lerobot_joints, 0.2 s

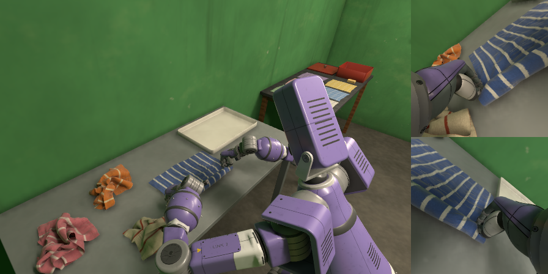R joints 72 43 -44 115 33 -87 50, 543 -176 857, 0 0 -100, 100 -3 0, 0, tips 15 47 121, 21 55 125, 4 56 124, -13 52 122. L joints 98 52 -77 114 42 -71 64, 551 169 857, 1 -1 -100, -100 3 -1, 0, tips 14 -50 120, 20 -55 125, 4 -51 123, -12 -51 122. Torso joints 370. Base. Camera 5 653 1702, 53 -64 -56, -75 -66 5
{"right_j1.pos": 72.2, "right_j2.pos": 43.4, "right_j3.pos": -43.8, "right_j4.pos": 115.5, "right_j5.pos": 32.8, "right_j6.pos": -86.8, "right_j7.pos": 50.1, "right_grip.pos": 0, "right_thumb_x.pos": 15.3, "right_thumb_y.pos": 47.5, "right_thumb_z.pos": 120.9, "right_index_x.pos": 21.3, "right_index_y.pos": 55.4, "right_index_z.pos": 124.8, "right_middle_x.pos": 4.3, "right_middle_y.pos": 55.8, "right_middle_z.pos": 124.1, "right_ring_x.pos": -12.5, "right_ring_y.pos": 52.5, "right_ring_z.pos": 121.7, "left_j1.pos": 98.0, "left_j2.pos": 52.5, "left_j3.pos": -77.1, "left_j4.pos": 113.8, "left_j5.pos": 42.4, "left_j6.pos": -71.5, "left_j7.pos": 63.5, "left_grip.pos": 0, "left_thumb_x.pos": 14.3, "left_thumb_y.pos": -49.6, "left_thumb_z.pos": 120.2, "left_index_x.pos": 20.4, "left_index_y.pos": -55.2, "left_index_z.pos": 124.9, "left_middle_x.pos": 4.4, "left_middle_y.pos": -51.1, "left_middle_z.pos": 123.1, "left_ring_x.pos": -12.1, "left_ring_y.pos": -51.1, "left_ring_z.pos": 121.8, "t1.pos": 370.0, "forward.pos": 0.0, "left.pos": 0.0, "turn_left.pos": 0.0}

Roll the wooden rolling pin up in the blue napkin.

{"right_j1.pos": 72.2, "right_j2.pos": 43.4, "right_j3.pos": -43.8, "right_j4.pos": 115.5, "right_j5.pos": 32.8, "right_j6.pos": -86.8, "right_j7.pos": 50.0, "right_grip.pos": 0, "right_thumb_x.pos": 15.8, "right_thumb_y.pos": 45.5, "right_thumb_z.pos": 121.4, "right_index_x.pos": 20.8, "right_index_y.pos": 53.4, "right_index_z.pos": 123.8, "right_middle_x.pos": 4.3, "right_middle_y.pos": 55.8, "right_middle_z.pos": 124.1, "right_ring_x.pos": -12.5, "right_ring_y.pos": 55.0, "right_ring_z.pos": 121.7, "left_j1.pos": 97.9, "left_j2.pos": 52.5, "left_j3.pos": -77.2, "left_j4.pos": 113.8, "left_j5.pos": 42.4, "left_j6.pos": -71.4, "left_j7.pos": 63.5, "left_grip.pos": 3, "left_thumb_x.pos": 15.4, "left_thumb_y.pos": -36.5, "left_thumb_z.pos": 123.7, "left_index_x.pos": 20.5, "left_index_y.pos": -58.2, "left_index_z.pos": 124.8, "left_middle_x.pos": 4.5, "left_middle_y.pos": -59.1, "left_middle_z.pos": 125.1, "left_ring_x.pos": -12.1, "left_ring_y.pos": -59.1, "left_ring_z.pos": 121.7, "t1.pos": 370.0, "forward.pos": 0.0, "left.pos": -0.2, "turn_left.pos": 0.0}
